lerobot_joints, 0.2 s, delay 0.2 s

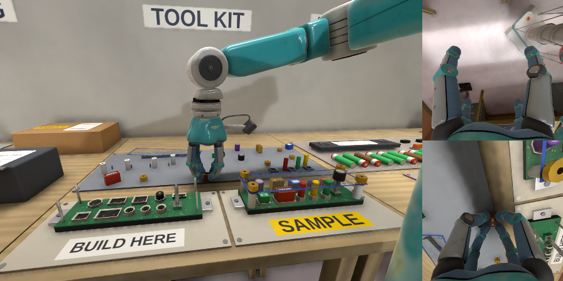R joints 70 76 -77 119 86 -76 -25, 397 -315 875, 1 0 -100, 10 99 0, 18, tips 0 -15 124, 15 0 124, 0 16 124, -15 0 124. L joints 89 103 -54 119 -59 108 -46, 311 398 1148, 0 0 -100, 0 -100 0, 126, tips 0 73 123, 73 0 123, 0 -73 123, -73 0 123. Torso joints 421. Base. Head -46 17. Camera 142 -67 1059, 67 -69 -29, -72 -70 0
{"right_j1.pos": 69.5, "right_j2.pos": 75.7, "right_j3.pos": -76.6, "right_j4.pos": 119.0, "right_j5.pos": 85.6, "right_j6.pos": -75.7, "right_j7.pos": -25.3, "right_grip.pos": 14, "right_thumb_x.pos": 0.0, "right_thumb_y.pos": -15.2, "right_thumb_z.pos": 123.8, "right_index_x.pos": 15.2, "right_index_y.pos": 0.0, "right_index_z.pos": 123.5, "right_middle_x.pos": 0.0, "right_middle_y.pos": 16.1, "right_middle_z.pos": 123.8, "right_ring_x.pos": -15.2, "right_ring_y.pos": 0.0, "right_ring_z.pos": 123.8, "left_j1.pos": 88.7, "left_j2.pos": 102.8, "left_j3.pos": -53.7, "left_j4.pos": 118.9, "left_j5.pos": -58.6, "left_j6.pos": 107.5, "left_j7.pos": -46.3, "left_grip.pos": 100, "left_thumb_x.pos": 0.0, "left_thumb_y.pos": 72.7, "left_thumb_z.pos": 123.1, "left_index_x.pos": 72.8, "left_index_y.pos": 0.0, "left_index_z.pos": 123.1, "left_middle_x.pos": 0.0, "left_middle_y.pos": -72.8, "left_middle_z.pos": 123.1, "left_ring_x.pos": -72.8, "left_ring_y.pos": 0.0, "left_ring_z.pos": 123.1, "t1.pos": 420.5, "forward.pos": 0.0, "left.pos": 0.0, "turn_left.pos": 0.0, "pan.pos": -45.8, "tilt.pos": 17.0}

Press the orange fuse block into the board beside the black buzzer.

{"right_j1.pos": 69.2, "right_j2.pos": 75.5, "right_j3.pos": -76.8, "right_j4.pos": 118.9, "right_j5.pos": 85.1, "right_j6.pos": -75.4, "right_j7.pos": -25.2, "right_grip.pos": 0, "right_thumb_x.pos": 0.0, "right_thumb_y.pos": 0.8, "right_thumb_z.pos": 115.8, "right_index_x.pos": -6.1, "right_index_y.pos": 0.0, "right_index_z.pos": 111.4, "right_middle_x.pos": 0.0, "right_middle_y.pos": -5.5, "right_middle_z.pos": 111.3, "right_ring_x.pos": 6.2, "right_ring_y.pos": 0.0, "right_ring_z.pos": 111.5, "left_j1.pos": 88.7, "left_j2.pos": 102.8, "left_j3.pos": -53.7, "left_j4.pos": 118.9, "left_j5.pos": -58.6, "left_j6.pos": 107.5, "left_j7.pos": -46.3, "left_grip.pos": 100, "left_thumb_x.pos": 0.0, "left_thumb_y.pos": 72.7, "left_thumb_z.pos": 123.1, "left_index_x.pos": 72.8, "left_index_y.pos": 0.0, "left_index_z.pos": 123.1, "left_middle_x.pos": 0.0, "left_middle_y.pos": -72.8, "left_middle_z.pos": 123.1, "left_ring_x.pos": -72.8, "left_ring_y.pos": 0.0, "left_ring_z.pos": 123.1, "t1.pos": 420.6, "forward.pos": 0.0, "left.pos": 0.0, "turn_left.pos": 0.0, "pan.pos": -45.7, "tilt.pos": 17.0}
